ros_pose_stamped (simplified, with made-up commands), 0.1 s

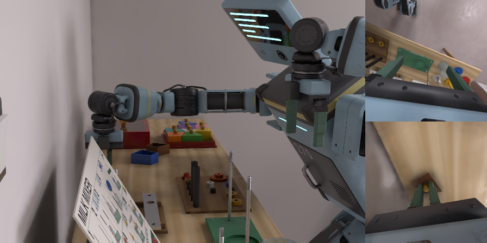R 688 -235 22, 0 1 -100, -98 19 0, 14. L 345 366 258, 0 0 -100, 0 100 0, 110. Base. Camera 902 1390 537, -27 -94 -22, -96 27 1
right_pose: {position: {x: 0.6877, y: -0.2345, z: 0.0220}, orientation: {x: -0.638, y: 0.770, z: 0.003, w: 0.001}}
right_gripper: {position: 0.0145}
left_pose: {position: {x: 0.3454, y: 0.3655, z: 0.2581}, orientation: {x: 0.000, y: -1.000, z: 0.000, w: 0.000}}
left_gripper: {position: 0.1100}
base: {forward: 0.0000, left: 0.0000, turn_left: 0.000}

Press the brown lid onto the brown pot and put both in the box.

right_pose: {position: {x: 0.6762, y: -0.2441, z: 0.0460}, orientation: {x: -0.655, y: 0.756, z: 0.003, w: 0.001}}
right_gripper: {position: 0.0000}
left_pose: {position: {x: 0.3453, y: 0.3655, z: 0.2582}, orientation: {x: 0.000, y: -1.000, z: 0.000, w: 0.000}}
base: {forward: -0.0001, left: 0.0000, turn_left: 0.000}
